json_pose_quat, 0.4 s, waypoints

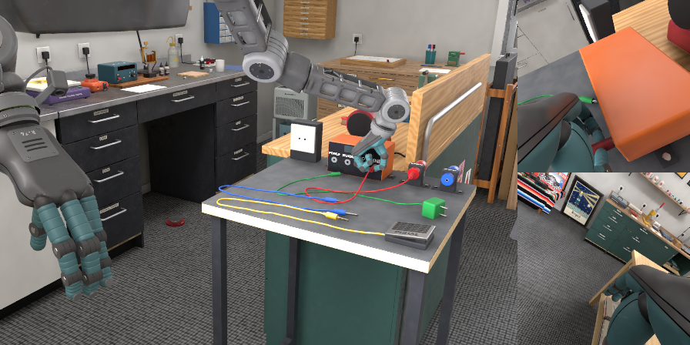R 359 -292 248, 0 0 -100, 100 0 0, 96, tips 15 -12 123, 21 106 124, 4 106 125, -13 107 122. L 152 739 29, 20 24 -95, 94 21 26, 0, tips 15 -37 105, 18 -58 107, 7 -45 62, -10 -43 55. Base. Camera 819 -527 508, -62 72 -33, 75 66 1
{"right": {"position": [0.359, -0.292, 0.248], "rotation": [0.001, 0.707, 0.707, -0.001], "gripper": 0.096, "thumb": [0.015, -0.012, 0.123], "index": [0.021, 0.106, 0.124], "middle": [0.004, 0.106, 0.125], "ring": [-0.013, 0.107, 0.122]}, "left": {"position": [0.152, 0.739, 0.029], "rotation": [0.006, 0.609, 0.777, 0.160], "gripper": 0.000, "thumb": [0.015, -0.037, 0.105], "index": [0.018, -0.058, 0.107], "middle": [0.007, -0.045, 0.062], "ring": [-0.010, -0.043, 0.055]}, "base": [0.000, 0.000, 0.000]}

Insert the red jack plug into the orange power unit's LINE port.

{"right": {"position": [0.359, -0.288, 0.247], "rotation": [-0.001, 0.707, 0.707, 0.000]}, "left": {"position": [0.151, 0.755, 0.033], "rotation": [0.005, 0.611, 0.774, 0.164], "thumb": [0.022, -0.062, 0.086], "index": [0.025, -0.032, 0.085]}}
